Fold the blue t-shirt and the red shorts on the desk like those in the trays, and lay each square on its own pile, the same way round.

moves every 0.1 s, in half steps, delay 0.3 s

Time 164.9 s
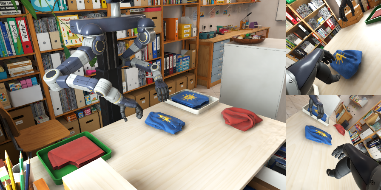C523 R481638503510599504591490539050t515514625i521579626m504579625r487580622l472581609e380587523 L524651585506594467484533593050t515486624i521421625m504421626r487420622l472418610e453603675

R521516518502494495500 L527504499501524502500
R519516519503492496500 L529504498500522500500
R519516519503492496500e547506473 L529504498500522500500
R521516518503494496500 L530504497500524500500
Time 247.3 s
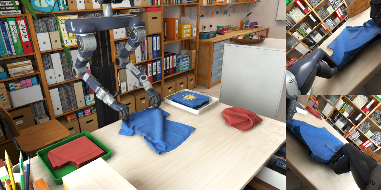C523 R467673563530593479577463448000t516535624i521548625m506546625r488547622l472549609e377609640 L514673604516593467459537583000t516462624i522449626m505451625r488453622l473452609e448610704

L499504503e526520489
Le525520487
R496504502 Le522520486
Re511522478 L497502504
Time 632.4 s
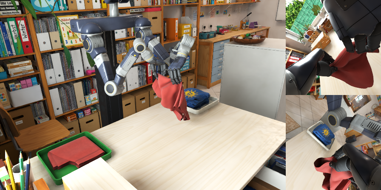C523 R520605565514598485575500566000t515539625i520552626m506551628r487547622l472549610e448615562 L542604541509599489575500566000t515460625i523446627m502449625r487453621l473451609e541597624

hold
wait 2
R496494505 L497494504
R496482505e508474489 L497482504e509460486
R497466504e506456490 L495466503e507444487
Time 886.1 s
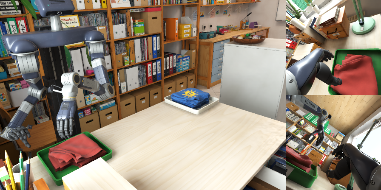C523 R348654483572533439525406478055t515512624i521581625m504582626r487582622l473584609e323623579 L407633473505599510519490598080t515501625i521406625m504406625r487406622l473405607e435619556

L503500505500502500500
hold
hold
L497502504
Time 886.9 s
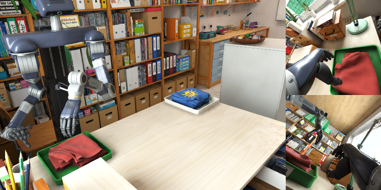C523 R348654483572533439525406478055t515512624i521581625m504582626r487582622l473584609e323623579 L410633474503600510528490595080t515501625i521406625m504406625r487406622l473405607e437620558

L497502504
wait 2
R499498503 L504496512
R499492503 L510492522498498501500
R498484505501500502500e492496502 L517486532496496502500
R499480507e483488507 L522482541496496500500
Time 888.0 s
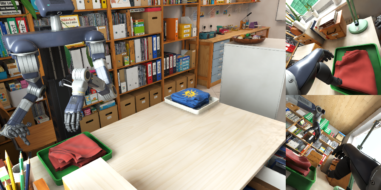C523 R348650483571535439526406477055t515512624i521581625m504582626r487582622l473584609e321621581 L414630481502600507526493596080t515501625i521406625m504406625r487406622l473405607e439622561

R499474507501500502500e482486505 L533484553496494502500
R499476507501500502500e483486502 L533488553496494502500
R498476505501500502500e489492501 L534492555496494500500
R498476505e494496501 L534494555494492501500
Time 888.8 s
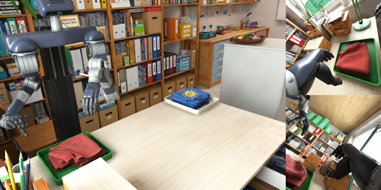C523 R348638485570538440529408476055t515512624i521581625m504582626r487582622l473584609e314611587 L429622502499600497516503599080t515501625i521406625m504406625r487406622l473405607e441631577

R498480505501500502500e487494498 L536498554495492498500
R498480505e483492498 L537498553495492498500
R498480505e485494497 L537498553494492501500
R498480505502500499500 L536500551494492501500
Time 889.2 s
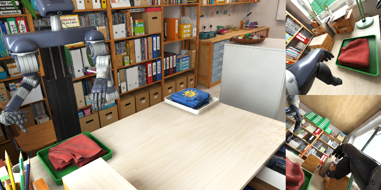C523 R348634485570539440530408475055t515512624i521581625m504582626r487582622l473584609e312607589 L436621512499600494511506599080t515501625i521406625m504406625r487406622l473405607e439635586

R497482504 L534502547496494500500
R499486503501500502500 L530502543497494499500
R499492503 L522502533497494499500
R497494504 L517500523
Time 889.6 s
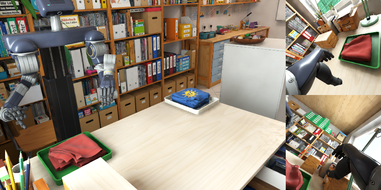C523 R348629486570540441531408474055t515512624i521581625m504582626r487582622l473584609e310603591 L445621523499599488505512599080t515501625i521406625m504406625r487406622l473405607e435638595

L507502512
hold
hold
hold
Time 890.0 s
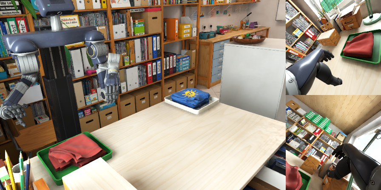C523 R348626486569541441531409474055t515512624i521581625m504582626r487582622l473584609e311601592 L451621530500599486501514599080t515501625i521406625m504406625r487406622l473405607e432639599

hold
L498500501
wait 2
R496502502
hold
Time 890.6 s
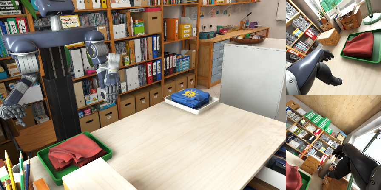C523 R348626486569541441531409474055t515512624i521581625m504582626r487582622l473584609e311601592 L451621530500599486501514599080t515501625i521406625m504406625r487406622l473405607e433639599

hold
R498504501
hold
hold
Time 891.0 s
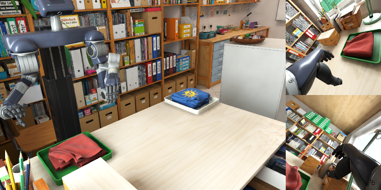C523 R348626486569541441531409474055t515512624i521581625m504582626r487582622l473584609e311601592 L451621530500599486501514599080t515501625i521406625m504406625r487406622l473405607e433639599

hold
hold
hold
hold
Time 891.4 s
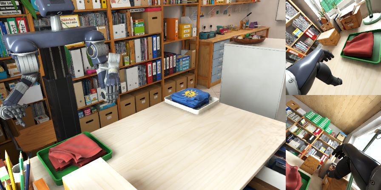C523 R348626486569541441531409474055t515512624i521581625m504582626r487582622l473584609e311602592 L451621530500599486501514599080t515501625i521406625m504406625r487406622l473405607e433639599

done
